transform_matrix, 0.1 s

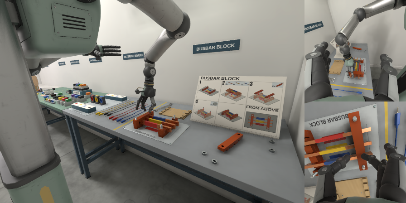R 459 -1 91, -18 3 -98, 12 99 0, 27, tips 0 -22 143, 23 77 145, 0 23 145, -23 78 145. L 389 194 447, 14 -98 -15, -98 -12 -14, 126, tips 0 76 145, 23 -74 147, 0 -74 147, -23 -74 147. Base. Camera -149 -531 387, 75 60 -29, 61 -79 -7
right matrix: -0.976 0.124 -0.180 0.459 0.121 0.992 0.025 -0.001 0.181 0.003 -0.983 0.091; gripper: 0.027; thumb: 0.000 -0.022 0.143; index: 0.023 0.077 0.145; middle: 0.000 0.023 0.145; ring: -0.023 0.078 0.145
left matrix: -0.116 -0.983 0.140 0.389 -0.168 -0.119 -0.978 0.194 0.979 -0.137 -0.152 0.447; gripper: 0.126; thumb: 0.000 0.076 0.145; index: 0.023 -0.074 0.147; middle: 0.000 -0.074 0.147; ring: -0.023 -0.074 0.147
base: 0.000 0.000 0.000

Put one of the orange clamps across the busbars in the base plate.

right matrix: -0.914 0.368 -0.171 0.462 0.360 0.930 0.077 -0.039 0.187 0.009 -0.982 0.116; gripper: 0.028; thumb: 0.000 -0.024 0.144; index: 0.023 0.090 0.138; middle: 0.000 0.024 0.145; ring: -0.023 0.092 0.138
left matrix: -0.116 -0.983 0.140 0.388 -0.171 -0.119 -0.978 0.193 0.978 -0.137 -0.155 0.448
